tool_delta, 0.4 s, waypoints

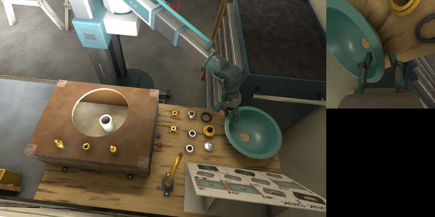R 347 759 392, 31 89 -34, -60 46 66, 45. Camera 823, 3 87 49, 100 -3 0

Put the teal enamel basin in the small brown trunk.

R500500500500500500460
